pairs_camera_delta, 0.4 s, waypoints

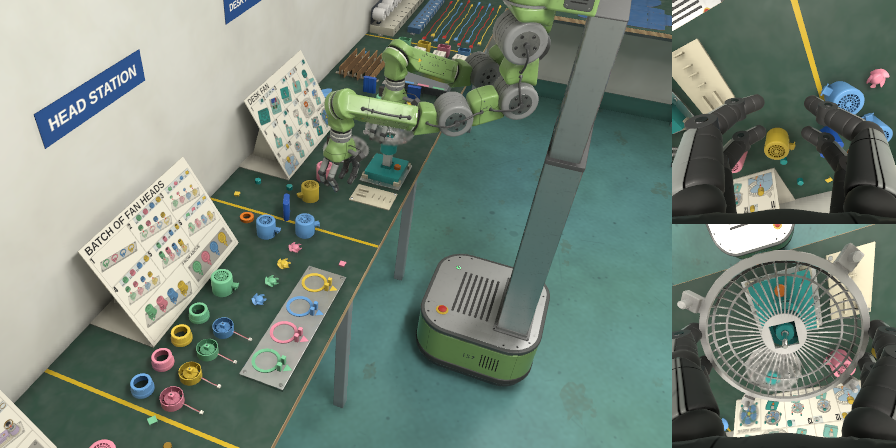R 178 -309 1969, -2 77 64, -57 52 -64, 126, tips 19 -84 140, 18 86 139, -18 86 139, -18 -86 139. L 8 -126 1790, -3 77 64, -72 42 -55, 39, tips 19 28 146, 18 -28 146, -18 -28 146, -18 28 146. Base. Camera 1197, 3 -77 -64

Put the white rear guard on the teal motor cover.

R: position x=-1 y=+14 z=+11 rotation rx=-0.1 ry=-0.1 rz=+0.1 thumb thumb_x=+0 thumb_y=+15 thumb_z=+6 index index_x=+0 index_y=-16 index_z=+7 middle middle_x=+0 middle_y=-20 middle_z=+8 ring ring_x=+0 ring_y=+17 ring_z=+7 | L: position x=+0 y=+0 z=+0 grip=+1 thumb thumb_x=+0 thumb_y=+0 thumb_z=+0 index index_x=+0 index_y=+0 index_z=+0 middle middle_x=+0 middle_y=-1 middle_z=+0 ring ring_x=+0 ring_y=+0 ring_z=+0
